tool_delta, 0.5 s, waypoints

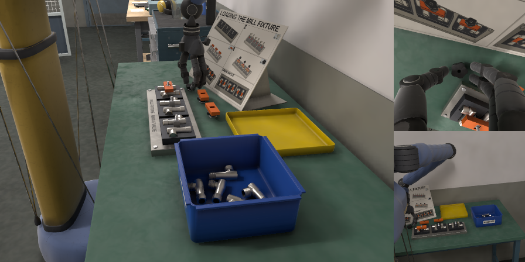R -19 421 1179, -1 100 0, 57 0 -82, 47, tips 0 -35 177, 15 34 178, -15 34 179. Base. Camera 456, 0 47 88, 100 0 0

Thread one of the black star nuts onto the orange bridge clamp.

R500500508500500500481t500511498i500490498m500489498 B500500500
